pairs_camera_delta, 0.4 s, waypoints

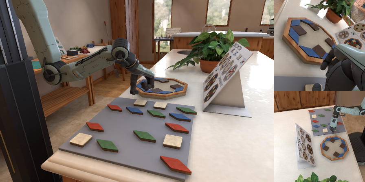R 25 10 887, 3 93 37, 76 -26 59, 25, tips 22 25 129, 22 87 131, 8 53 89, -13 48 80. Base. Camera 1297, -3 -93 -36

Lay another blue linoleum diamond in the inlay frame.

position x=-35 y=+50 z=-98 rotation rx=+0.1 ry=+10.5 rz=+4.1 grip=+1 thumb thumb_x=+0 thumb_y=+0 thumb_z=+0 index index_x=+0 index_y=+0 index_z=+0 middle middle_x=+0 middle_y=+0 middle_z=+0 ring ring_x=+0 ring_y=+0 ring_z=+0 | base forward=+0 left=+0 turn_left=+0.0
